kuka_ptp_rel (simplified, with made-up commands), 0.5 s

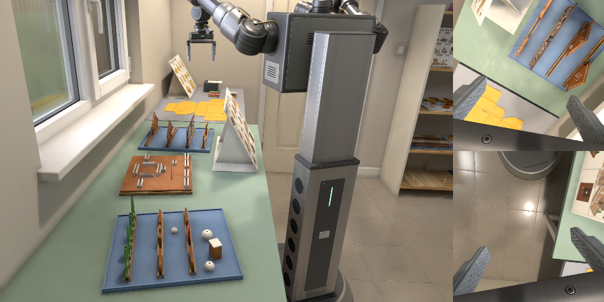R joints 113 16 -98 133 -74 15 -153, 374 -105 344, 0 0 -100, 0 100 0, 110. L joints 126 32 -128 92 -72 30 145, 564 317 398, 0 0 -100, 0 100 0, 110. Torso joints 834. Base. Camera -1143 753 636, 87 -30 -38, -31 -95 3

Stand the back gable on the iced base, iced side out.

R: PTP_REL {A1 0.16, A2 -0.11, A3 0.19, A4 0.50, A5 0.06, A6 0.00, A7 0.64}
L: PTP_REL {A1 0.28, A2 0.34, A3 0.16, A4 0.71, A5 -0.06, A6 -0.19, A7 0.36}
SET_base({forward 61.7, left 0.0, turn_left -0.02})
